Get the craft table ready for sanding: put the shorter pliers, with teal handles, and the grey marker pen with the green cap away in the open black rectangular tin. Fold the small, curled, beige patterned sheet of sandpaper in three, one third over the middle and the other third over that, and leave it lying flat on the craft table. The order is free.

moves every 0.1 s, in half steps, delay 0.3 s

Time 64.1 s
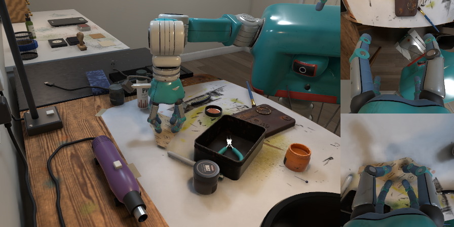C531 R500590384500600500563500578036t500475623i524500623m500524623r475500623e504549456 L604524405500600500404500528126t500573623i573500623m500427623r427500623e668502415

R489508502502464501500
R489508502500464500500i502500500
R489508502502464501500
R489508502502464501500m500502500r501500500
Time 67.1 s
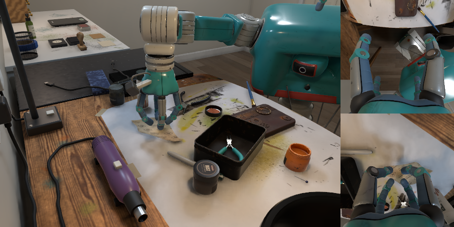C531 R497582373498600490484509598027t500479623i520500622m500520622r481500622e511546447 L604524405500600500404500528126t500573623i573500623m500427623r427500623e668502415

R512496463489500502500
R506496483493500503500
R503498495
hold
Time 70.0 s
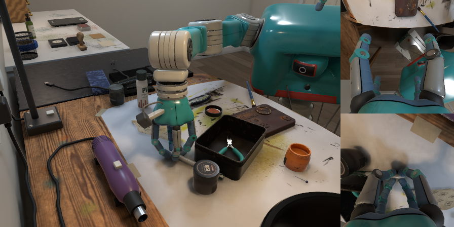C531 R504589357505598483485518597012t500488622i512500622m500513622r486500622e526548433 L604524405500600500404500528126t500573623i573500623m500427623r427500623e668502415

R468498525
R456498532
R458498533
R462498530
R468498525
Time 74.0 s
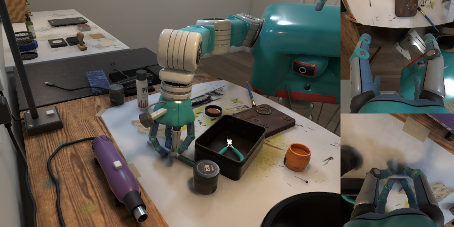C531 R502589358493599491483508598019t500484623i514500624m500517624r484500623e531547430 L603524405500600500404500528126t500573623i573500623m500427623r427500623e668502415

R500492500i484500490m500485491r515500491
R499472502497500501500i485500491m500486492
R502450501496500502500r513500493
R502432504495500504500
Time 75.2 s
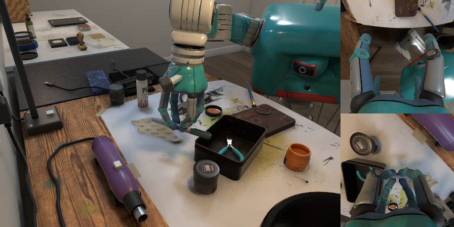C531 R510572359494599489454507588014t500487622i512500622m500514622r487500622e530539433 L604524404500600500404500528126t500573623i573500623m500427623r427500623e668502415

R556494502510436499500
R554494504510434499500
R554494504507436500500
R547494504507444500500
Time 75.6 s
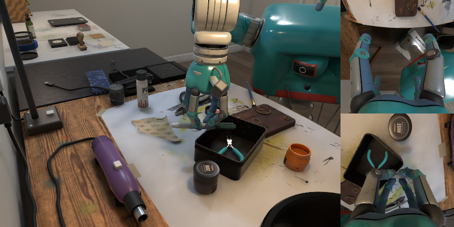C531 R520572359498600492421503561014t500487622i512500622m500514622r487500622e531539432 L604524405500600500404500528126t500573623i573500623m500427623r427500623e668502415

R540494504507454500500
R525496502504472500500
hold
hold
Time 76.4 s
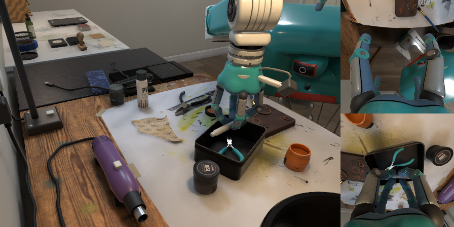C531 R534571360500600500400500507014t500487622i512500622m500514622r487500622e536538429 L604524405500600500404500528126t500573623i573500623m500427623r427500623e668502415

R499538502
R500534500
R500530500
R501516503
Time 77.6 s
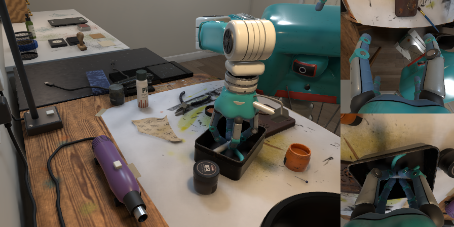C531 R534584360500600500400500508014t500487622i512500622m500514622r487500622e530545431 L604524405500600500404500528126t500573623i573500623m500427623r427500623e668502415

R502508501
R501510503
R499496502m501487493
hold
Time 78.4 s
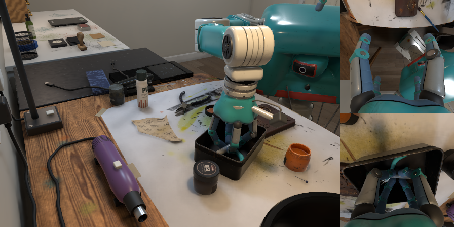C531 R534586360500600501400500508013t500487621i512500622m500514622r487500622e530547431 L604524405500600500404500528126t500573623i573500623m500427623r427500623e668502415

Rt500505497i488500494m501490495r510500495
Rt500502499i496500498m500497498r503500498
Rt500499500i501500500m500501500r499500500
Rt500498500i502500500m500502500r498500500
Rt500497500i502500500m500502500r497500500
Ri502500500m500502500
Rt500499500
hold
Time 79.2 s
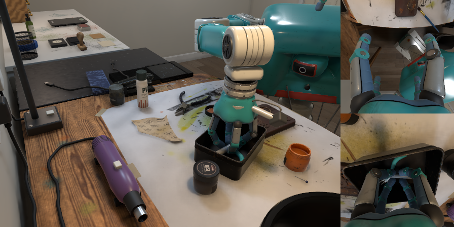C531 R534586360500600500400500508017t500485622i514500622m500516622r485500622e530546431 L604524405500600500404500528126t500573623i573500623m500427623r427500623e668502415

hold
hold
R502476501
R502452501m500499500
R502434504t500499500i502500500m500501500r499500500
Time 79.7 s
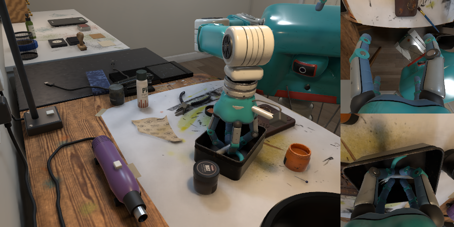C531 R534586360500600500400500508020t500483622i516500622m500518622r483500622e530546431 L604524405500600500404500528126t500573623i573500623m500427623r427500623e668502415

R498430503500502500500t500494501i507500501m500505501r494500501
R484438511500510500500t500486502i515500501m500514501r486500501
R468454520500522500500t500478501i522500501m500521501r478500501
R446474532499536502500t500474500i527500500m500526500r474500500
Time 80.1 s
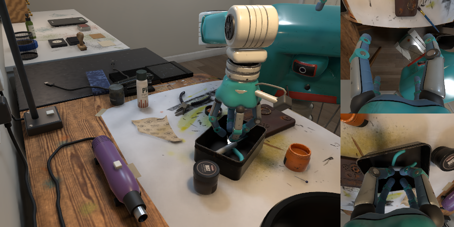C531 R534574360500600500400500508023t500482622i518500623m500519622r482500622e534540430 L603524405500600500404500528126t500573623i573500623m500427623r427500623e668502415

R437490540499546502500t500473500i528500500m500528500r472500500
R432498544500550500500t500477500i525500500m500525500r475500500
R430498543498550499500i517500499
R431498542498550499500r491500499
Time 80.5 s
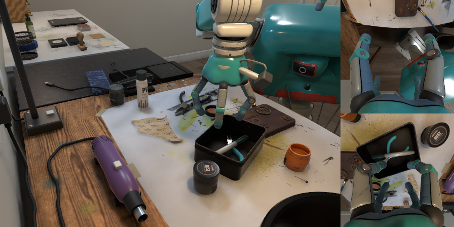C531 R524569366499600500405499532078t500453623i545500624m500545624r455500624e527537435 L604524405500600500404500528126t500573623i573500623m500427623r427500623e668502415

R431500542500550500500i503500499
R437504540500546500500
R445508534499540502500
R466518521499524502500
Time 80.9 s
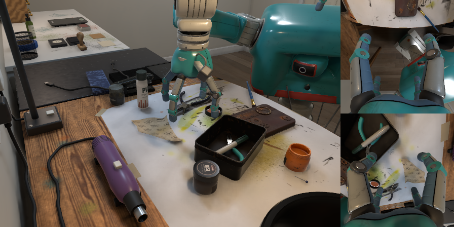C531 R510569373500600500421500561108t500439623i561500623m500561624r439500623e518538441 L603524405500600500404500528126t500573623i573500623m500427623r427500623e668502415

R487526509
R499518502
R501504503500500500500
hold
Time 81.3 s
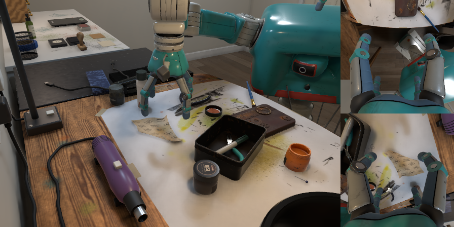C531 R501573379500600499437500578109t500439623i561500623m500561624r438500623e511540448 L603524405500600500404500528126t500573623i573500623m500427623r427500623e668502415

hold
Ri501500500
Rt500498500i506500499m500502500r494500499
Rt500494500i514500497m500506500r487500497
Rt500491500i526500491m500509500r474500491
Rt500491500i525500489m500509500r475500489
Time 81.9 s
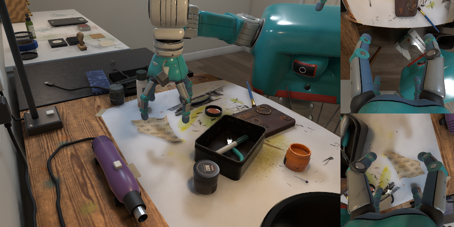C531 R501574379500600500438500578109t500439623i562500623m500561624r438500623e510541449 L604524405500600500404500528126t500573623i573500623m500427623r427500623e668502415

Ri518500490r481500490
Rr491500494
Ri505500497r496500497
Ri503500498r496500497
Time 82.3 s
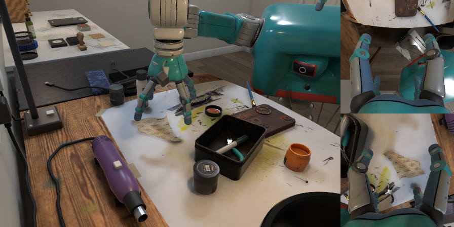C531 R501574379500600500437500578126t500428623i587500615m500572623r413500615e510541449 L604524405500600500404500528126t500573623i573500623m500427623r427500623e668502415

R502500501t500505500i503500498m500496500
R502510501t500510500m500491500
R502520501498502499500t500503501i500500499m500496501r502500501
R502526504t500500499i501500499m500500499r501500500
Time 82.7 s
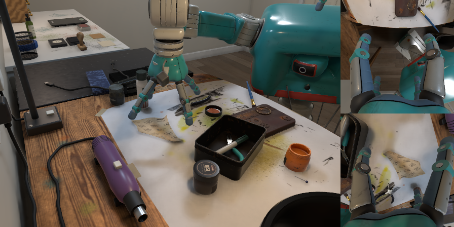C531 R501574379500600500437500578126t500427623i595500610m500573624r406500610e510541449 L604524405500600500404500528126t500573623i573500623m500427623r427500623e668502415

R503528502499502497500t500502499m500498499r499500499
R503526502t500503499m500498499r498500499
R503526502498500499500t500504500m500497500
R501522503t500501500
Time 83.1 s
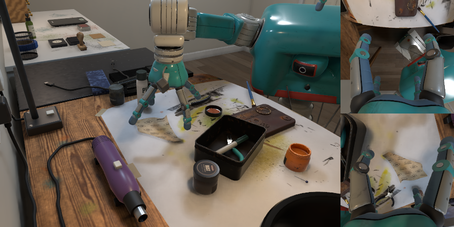C531 R501579379500600499438501579121t500433624i595500609m500567624r405500609e509544450 L603524405500600500404500528126t500573623i573500623m500427623r427500623e668502415

R501522503t500502501i497500502m500496501r503500502
R500520500t500499500i500500499m500499500r501500500
R500520500t500502500i498500501m500496500r501500501
R501514503i502500498m500500499r498500499
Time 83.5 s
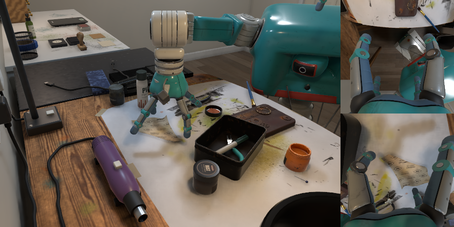C531 R502585379501600499438502579114t500437623i596500609m500564624r403500608e507546451 L603524405500600500404500528126t500573623i573500623m500427623r427500623e668502415

R501508503t500503500i501500500m500497500r500500501
R499506502t500499500i502500499m500501500r500500499
R500508500t500499500m500501500
Rm500502500r499500499
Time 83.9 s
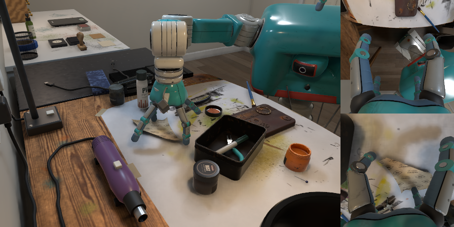C531 R502590379501600498438502579108t500439624i595500609m500561624r404500609e506549452 L604524405500600500404500528126t500573623i573500623m500427623r427500623e668502415

Rm500501500
hold
hold
hold
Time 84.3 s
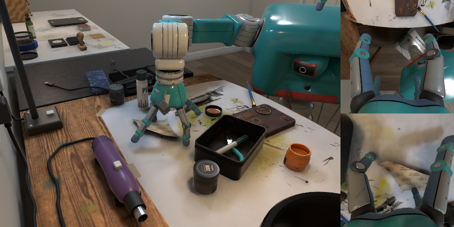C531 R502590379501600499438501579110t500438624i596500609m500562623r404500608e507549451 L604524405500600500404500528126t500573623i573500623m500427623r427500623e668502415

R497506505499502497500t500503500m500496501
R494506506498504496500t500504500i499500501m500494501r503500503
R493504507i498500502r505500504
R495504508493502496500t500503500m500495501r505500504
R496502507490500494500t500502500i498500502m500495501
R495502508489500491500t500502500r503500502
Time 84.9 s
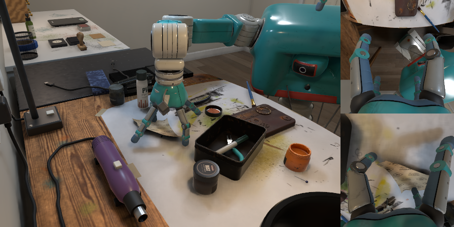C531 R501590380501600499439501580105t500441624i595500610m500560623r405500609e506549452 L604524405500600500404500528126t500573623i573500623m500427623r427500623e668502415

R495502508488500490500t500503500m500495501r503500502
R495502508488500490500t500503500i499500501m500496501
R495502508488500490500t500503500m500496501
R496502507488500490500t500503500m500496501
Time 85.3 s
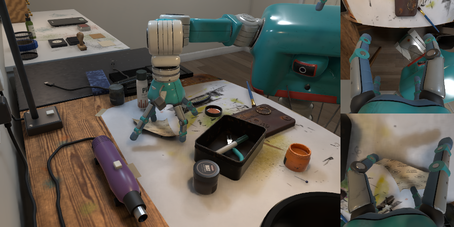C531 R500589381504600494440508579098t500443623i593500612m500555623r410500613e503549456 L604524405500600500404500528126t500573623i573500623m500427623r427500623e668502415

R496504507488500490500t500503500
R496504507489500491500t500504500m500496501
R496504507489500491500m500496501
R497506505489500491500t500503500m500496501
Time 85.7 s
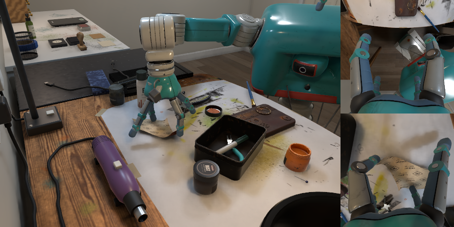C531 R499588382510599486440517578091t500447623i592500612m500551623r411500614e500549461 L604524405500600500404500528126t500573623i573500623m500427623r427500623e668502415

R497506505491500492500t500503500
R497506505491500492500t500503500m500496501
R497506505491500492500t500503500
R497508505491500492500t500503499m500496500
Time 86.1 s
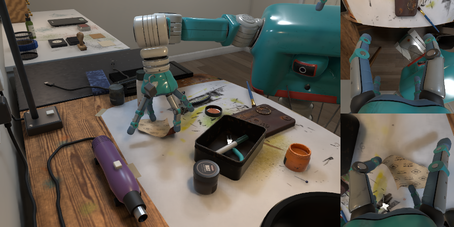C531 R499587383514597480441524577084t500450623i592500612m500548623r411500614e499550464 L604524405500600500404500528126t500573623i573500623m500427623r427500623e668502415

R498508503t500504499
R498510503496500495500t500504500m500496501
R498508503t500504500m500496501
R498508503t500504500
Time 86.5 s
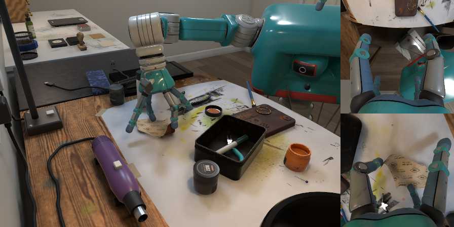C531 R498587384518595475443531576077t500454623i592500612m500544622r411500614e497550468 L604524405500600500404500528126t500573623i573500623m500427623r427500623e668502415

R498508503t500504500m500497501
R500508504500498500500t500504500m500498501
R500510504502500501500t500504500m500498501
R498510503503500502500t500504500m500498501
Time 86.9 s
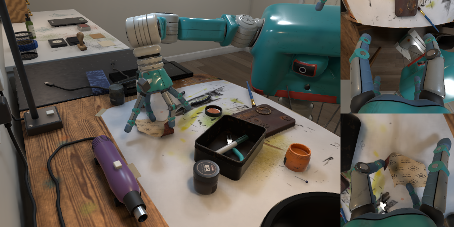C531 R497587385519595474443532576065t500459623i592500612m500537622r411500614e496551470 L604524405500600500404500528126t500573623i573500623m500427623r427500623e668502415

R499508502507500504500t500504500m500499501
R499508502510500506500t500504500m500499501
R501510503512500507500
R502510501515500510500t500503499m500500501
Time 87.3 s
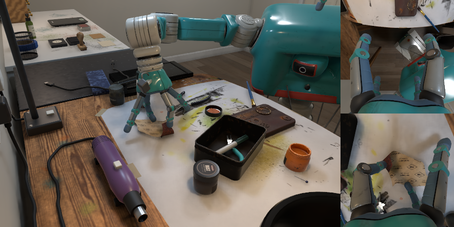C531 R496588386518596476442530576055t500463623i592500612m500532621r411500614e497551469 L604524405500600500404500528126t500573623i573500623m500427623r427500623e668502415

R502510501519500512500t500503500m500500502
R503508499518500513500t500503500m500501502
R503508499518500513500
R503510499519500512500t500503500m500500502
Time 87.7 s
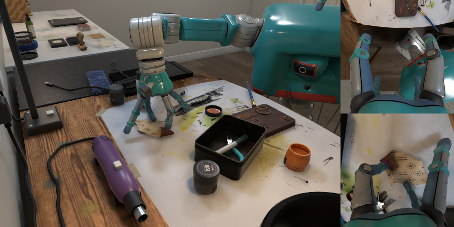C531 R496589387512598484441520578048t500466623i592500612m500528620r411500614e498550466 L604524405500600500404500528126t500573623i573500623m500427623r427500623e668502415

R503510499517500511500m500500501
R503508499514500509500
R499510502508500505500t500502500m500499500
hold
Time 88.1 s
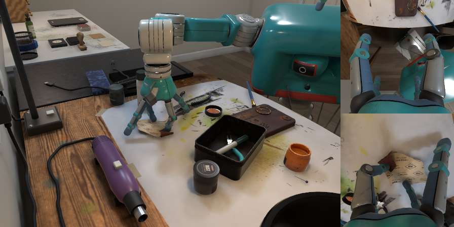C531 R496590386501600498440502580044t500470623i592500612m500527622r411500614e502549458 L604524405500600500404500528126t500573623i573500623m500427623r427500623e668502415

Rm500499500
Rm500499500
hold
R497508505t500500501i501500499m500501501r498500499
R497504505t500498501i503500497m500504501r495500496
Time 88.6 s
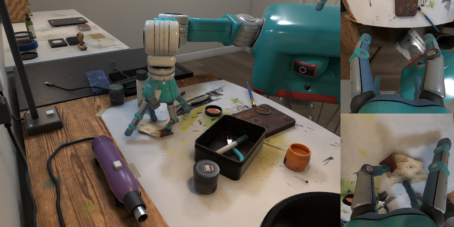C531 R496590386499600501440498580041t500471622i592500612m500526622r411500614e503549456 L604524405500600500404500528126t500573623i573500623m500427623r427500623e668502415

R498502506t500497501m500506501r493500495
R500500504t500497501i506500495r494500495
R499496502t500497501
R501494503t500497501
R501490503i502500498
R501486503
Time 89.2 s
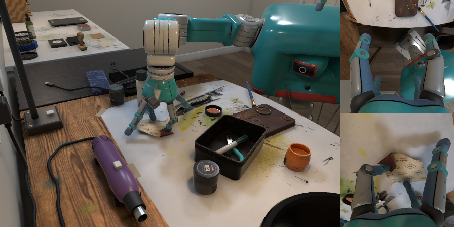C531 R496590386498600502440497580048t500469623i592500612m500530623r405500610e503548457 L604524405500600500404500528126t500573623i573500623m500427623r427500623e668502415

R500482500
R500480500t500496500i502500498m500505500
R501478503t500495500m500507500
R501476503500504500500
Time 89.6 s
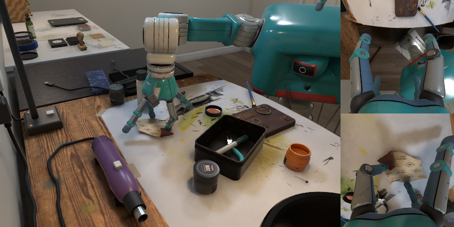C531 R496588386498600503440496580052t500467623i595500610m500532623r404500608e504547456 L604524405500600500404500528126t500573623i573500623m500427623r427500623e668502415

R498482503500520500500
R498490503499536502500
R496494502497548501500i502500498
R496494502497552501500
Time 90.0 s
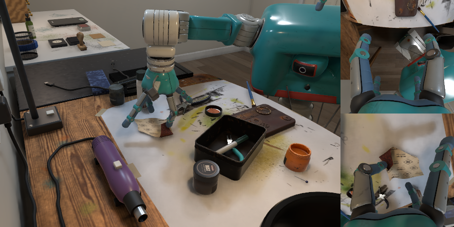C531 R496584387498600503442496581062t500462623i595500610m500538623r404500608e504546455 L604524405500600500404500528126t500573623i573500623m500427623r427500623e668502415

R497496505497552501500
R497496505497552501500
R497496505498554499500
R495496504498554499500
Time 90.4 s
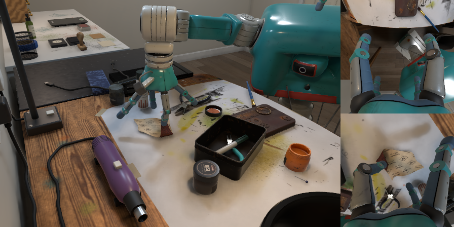C531 R495583387499600503474497597063t500462623i595500610m500539623r404500608e504546456 L604524405500600500404500528126t500573623i573500623m500427623r427500623e668502415

R495496504497552501500
R497496505497552501500
R497496505497552501500
R495496504497550501500
